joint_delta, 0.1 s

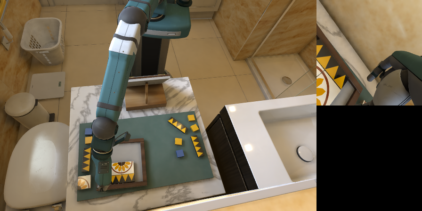R joints 11 71 47 22 -26, 832 -154 73, 5 -28 -96, 99 16 1, 34, tips 15 13 124, 15 81 125, 7 44 71. Torso joints 571. Base. Camera 936 -12 822, -49 7 -87, -1 100 9

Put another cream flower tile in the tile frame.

R528520485462464501t500500500i500500500m500500503 B500500500
